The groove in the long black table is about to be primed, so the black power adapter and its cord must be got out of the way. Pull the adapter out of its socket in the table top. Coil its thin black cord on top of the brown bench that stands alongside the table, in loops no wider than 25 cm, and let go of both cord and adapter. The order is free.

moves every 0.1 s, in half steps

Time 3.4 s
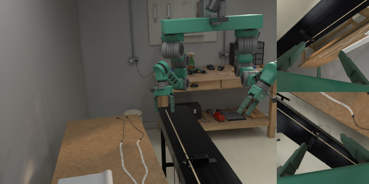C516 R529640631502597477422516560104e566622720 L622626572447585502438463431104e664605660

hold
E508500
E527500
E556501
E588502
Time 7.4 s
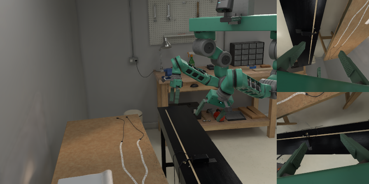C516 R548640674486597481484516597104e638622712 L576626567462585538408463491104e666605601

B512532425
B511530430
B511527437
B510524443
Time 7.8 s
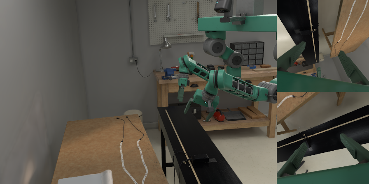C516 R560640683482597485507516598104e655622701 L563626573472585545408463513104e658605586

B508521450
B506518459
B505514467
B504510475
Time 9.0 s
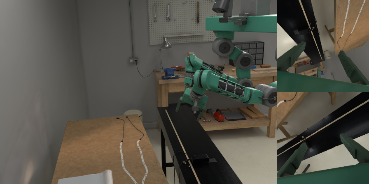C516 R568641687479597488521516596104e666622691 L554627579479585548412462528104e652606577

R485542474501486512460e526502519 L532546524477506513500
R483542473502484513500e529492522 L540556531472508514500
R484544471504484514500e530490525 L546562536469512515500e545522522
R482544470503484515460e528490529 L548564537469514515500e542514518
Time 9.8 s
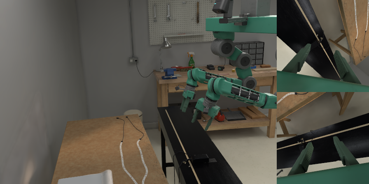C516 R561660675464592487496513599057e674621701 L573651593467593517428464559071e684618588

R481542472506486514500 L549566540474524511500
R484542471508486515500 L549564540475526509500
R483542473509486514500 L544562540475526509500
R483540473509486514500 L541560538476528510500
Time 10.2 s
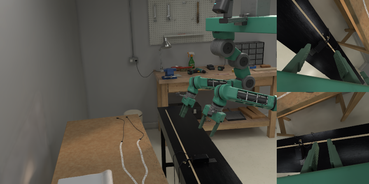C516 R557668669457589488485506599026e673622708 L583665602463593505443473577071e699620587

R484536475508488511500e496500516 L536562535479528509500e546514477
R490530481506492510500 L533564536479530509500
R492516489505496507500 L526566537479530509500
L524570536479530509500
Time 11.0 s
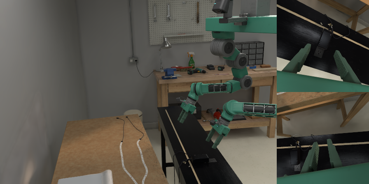C516 R555675665451586489478500598026e671622712 L592690615452587497480492598071e708623578

L501516510
L501506503499502502500
L500500500
hold
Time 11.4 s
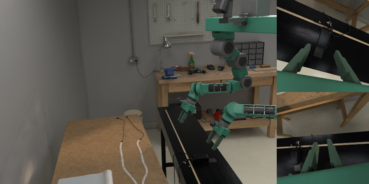C516 R555675665451587489478500598026e671622712 L593693616450586497485495599071e708624577

L498504499
L491518500498504499500
L479536500496508500500
L470554500494510499500
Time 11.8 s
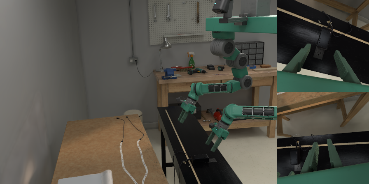C516 R555675665451587489478500598026e671622712 L591697616450587497487496599071e706625578

L463564501494512499500
L462566500496508500500
L464564499497504501460
L471554498500502500460
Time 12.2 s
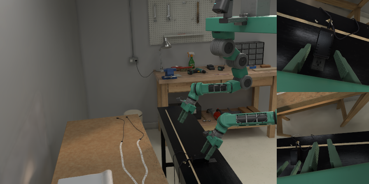C516 R555675665451586489478500598026e671622712 L584709616450587497493500600071e698629583

L480536498500500500460
L489518499500500500500
hold
L500502500500500500460
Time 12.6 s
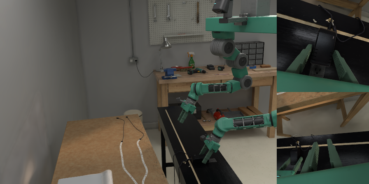C516 R555675665451586489478500598026e671622712 L580716616450587497493500600059e695630585

L503502499500500500460
L500500500500500500460
L502500501500500500490
L502500501500500500490
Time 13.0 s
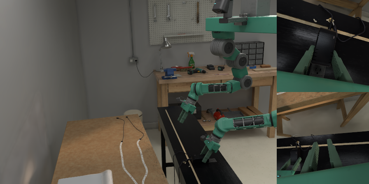C516 R555675665451587489478500598026e671622712 L580716616450587497493500600048e695630584

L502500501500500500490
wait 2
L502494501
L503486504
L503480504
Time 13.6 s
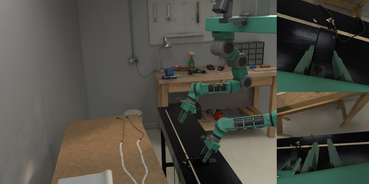C516 R554675665451586489478500598026e671622712 L580716616450586497493500600048e695630584

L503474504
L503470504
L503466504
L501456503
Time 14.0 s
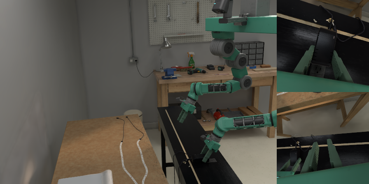C516 R554674665451586489478500598026e671622712 L581714616450587496493500600048e696630584

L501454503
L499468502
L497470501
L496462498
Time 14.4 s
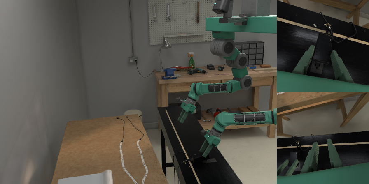C516 R555675665451587489478500598026e671622712 L581706616450587497493500600049e697628584

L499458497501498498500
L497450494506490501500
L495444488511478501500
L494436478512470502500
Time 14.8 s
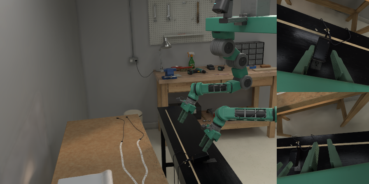C516 R555675665451587489478500598026e671622712 L580696615450587497486496599048e699627583

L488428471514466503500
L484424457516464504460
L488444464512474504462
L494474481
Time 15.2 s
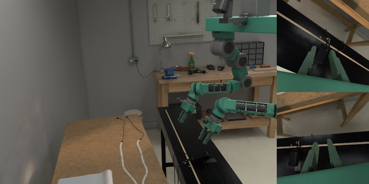C516 R555675665451587489478500598026e671622712 L578682608449586494464485592038e700625584

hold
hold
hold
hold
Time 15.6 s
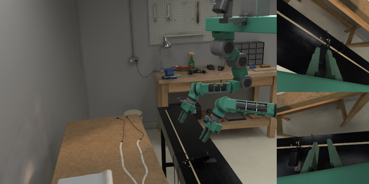C516 R555675665451587489478500598026e671622712 L578681607449586493464485592014e701625584

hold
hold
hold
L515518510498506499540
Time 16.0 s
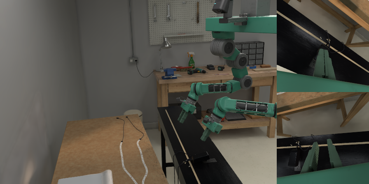C516 R555675665451587489478500598026e671622712 L578682608449586494464485592000e701625584

L532538522495514497540
L550558534490522497540
L553562540489526499540
L549556536490524497540
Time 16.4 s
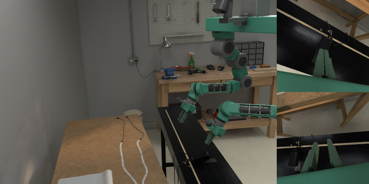C516 R555675665451587489478500598026e671622712 L586692614449586495477491597003e705625580

L535540523492518498540
L516520513496510498540
L504508505500504500540
L500500500500500500540
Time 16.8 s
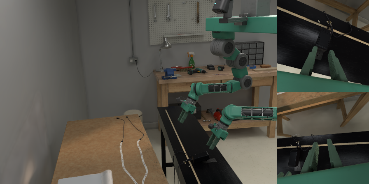C516 R555675665451587489478500598026e671622712 L591697617450587497485495599037e706625578

L501500498500500500533
L500500500
hold
hold
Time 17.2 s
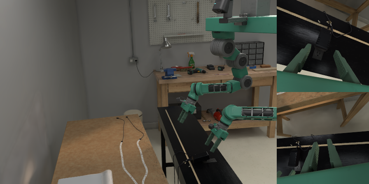C516 R555675665451587489478500598026e671622712 L591697617450586497485495599070e706625578

L493506501499504493500
L483514498497508485500
L472524496496510482500
Re500502500 L470534497496510482500e448500529
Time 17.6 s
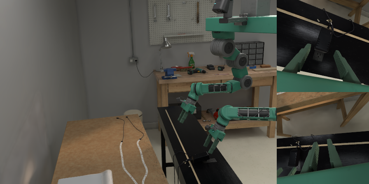C516 R555675665451586489478500598026e671622712 L588700617457590497489498599070e701626582

Re500504500 L472546496496508486500e448492524
L474550497499504493460
L480546498499502497460
L487534500500500500460
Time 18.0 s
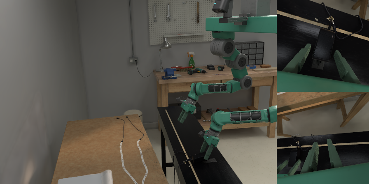C516 R555675665451586489478500598026e671623712 L583710616463593498493500600070e692626586

L494520499
L498508499
L500502500500500500460
L500500500500500500460
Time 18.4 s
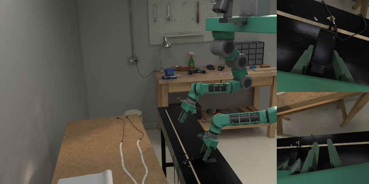C516 R555675665451587489478500598026e671623712 L582712616463593497493500600049e691627587

L500500500500500500490
L500500500500500500490
L500500500500500500490
hold
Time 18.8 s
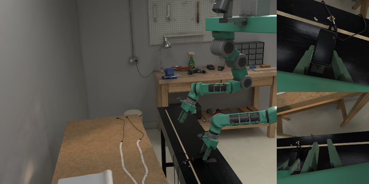C516 R555675665451587489478500598026e671623712 L582712616463593497493500600048e691627587

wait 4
L499490502500502500500
Re500502500 L499478502e500482500
Re500504500 L497464501e500464500
Re500504500 L500456500e500454500
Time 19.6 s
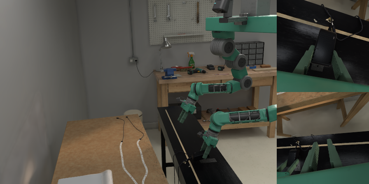C516 R555675665451587489478500598026e671623712 L581709616463593498494500600048e691624587

Re500504500 L500444500e500446500
L500436500500498500500
L497436494504488500500
Re500502500 L493436487508478502500e507472499
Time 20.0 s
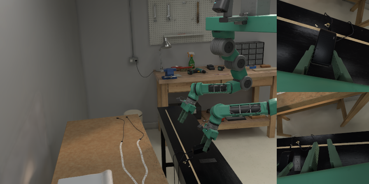C516 R555675665451587489478500598026e671623712 L582698616463593498492500600048e692616586

L492432477510468503500e510478499
L489426469510464503500e512494499
Re500506500 L484420457512462504500e513514500
R499502497e502500501 L481418447511462506500e510522503
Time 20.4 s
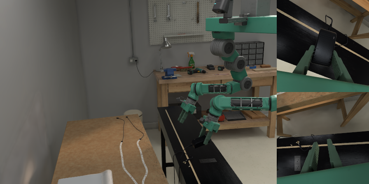C516 R555675665451586489478500598026e671625712 L579682610462592496467491594048e694614586

R504512480500496500500 L480416437511462506500e507518504
R509524457501490498500 L480418432510462507500
R515536435501484498500 L479418430510462507500
R518544421501480498500e475506516 L477418429510464507500e489504508
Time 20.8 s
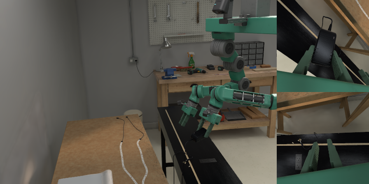C516 R556679657452587486472500596026e667627716 L575664596459591492444481580048e695615587

R519552415500478496500 L476416430511464508500
R519554410500478496500 L477414429510462510500
R518554412501478498500 L478418427509462509500
R522558417501478498500 L479416430509464509500
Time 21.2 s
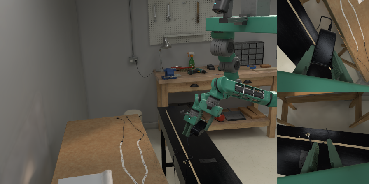C516 R560689641456588481459500591026e655630718 L571649583456589489428473564048e690615588

R519560422500480496500 L480420432510466510500
R516560429500482496500 L480424437509468509500
R512550448501486498500 L485440449508474507500
R510538465500490500500 L489458465504482505500
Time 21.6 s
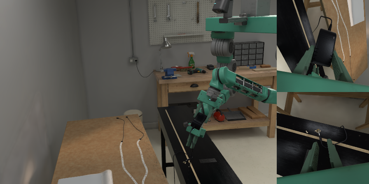C516 R563702625461589476446500584026e646634714 L567632568454587484417463541048e683613588

R505518482 L495482484503490504500
R503506495 L498494495
L500498500
hold
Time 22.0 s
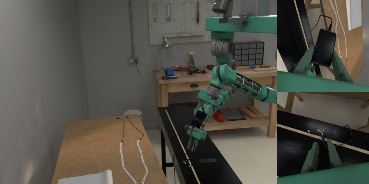C516 R564705623462589475445500583026e645635713 L566629566453587483415461537048e682613588

hold
hold
hold
hold
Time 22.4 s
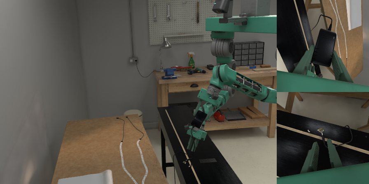C516 R564705623462589475445500583026e645635713 L566629566453587483415461537048e682613588

hold
hold
hold
hold
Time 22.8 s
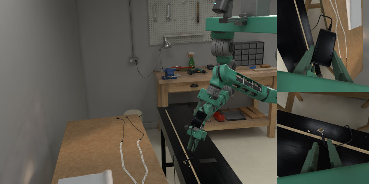C516 R564704623462589475445500583026e645635713 L566629566453587483415461537048e682613588

hold
hold
R496514495
R489528492
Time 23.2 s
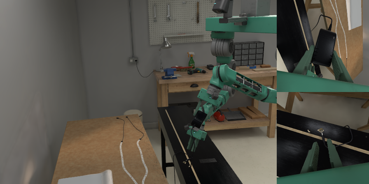C516 R564705622462589475445500583026e645635713 L566629566453587483415461537048e682613588

R485536490501502498500
R483538489
R485538490498502499500
R487538491
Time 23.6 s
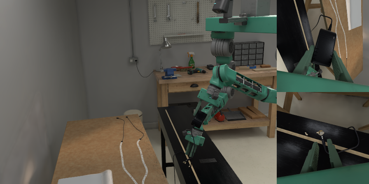C516 R561712620462589475445500584026e642637708 L566629566453586483415461537048e682613588

R490530493
R490518493
R495508497
R498504499
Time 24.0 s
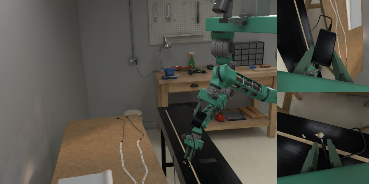C516 R559718619462589475446501584026e640637706 L566629566453587483415461537048e682613588

hold
R500500500500500500474
hold
hold
hold
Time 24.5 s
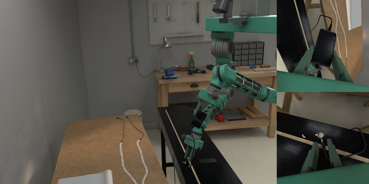C516 R559718619462589475446501584025e640637706 L566629566453587483415461537048e682613588

hold
hold
hold
hold
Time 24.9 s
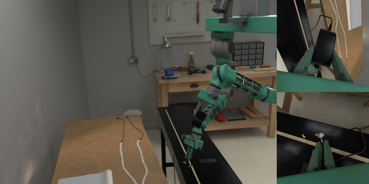C516 R559718619462589475446501584008e640637706 L566629566453587483415461537048e682613588

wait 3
R500504500
hold
hold
R500482500498508499500 L498478492501496503500
